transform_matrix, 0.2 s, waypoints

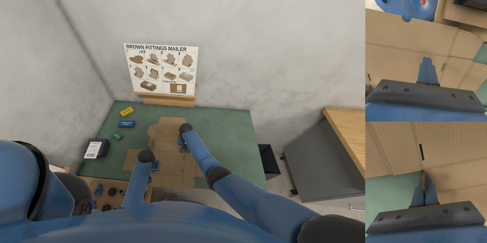R 501 50 39, 0 1 -100, -6 100 1, 7. L 313 218 53, 0 0 -100, -5 100 0, 0. Base. Head 8 55. Camera 101 11 915, 57 8 -82, 14 -99 0
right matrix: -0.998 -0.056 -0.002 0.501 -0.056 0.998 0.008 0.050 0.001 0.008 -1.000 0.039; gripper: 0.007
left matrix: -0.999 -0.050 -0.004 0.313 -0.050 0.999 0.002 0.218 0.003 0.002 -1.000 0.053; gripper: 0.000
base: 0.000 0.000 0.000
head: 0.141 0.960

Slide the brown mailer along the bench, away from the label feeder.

right matrix: -0.998 -0.056 0.002 0.512 -0.056 0.998 0.014 0.008 -0.003 0.014 -1.000 0.038; gripper: 0.000
left matrix: -0.999 -0.049 -0.004 0.314 -0.049 0.999 -0.002 0.218 0.004 -0.002 -1.000 0.053
head: 0.139 0.960
